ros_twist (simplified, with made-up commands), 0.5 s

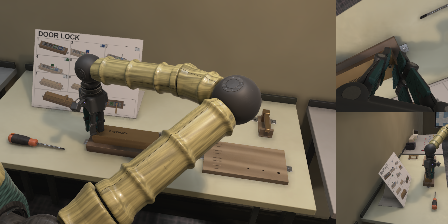R 598 -68 86, -1 0 -100, 58 82 -1, 16. Base. Camera -261 -536 910, 76 19 -62, 28 -96 5

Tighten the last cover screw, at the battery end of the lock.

twist: {linear: {x: -0.002, y: -0.019, z: 0.000}, angular: {x: 0.00, y: 0.01, z: 1.84}}
gripper: {position: 0.016}
cmd_vel: {linear: {x: 0.000, y: 0.000}, angular: {z: 0.000}}
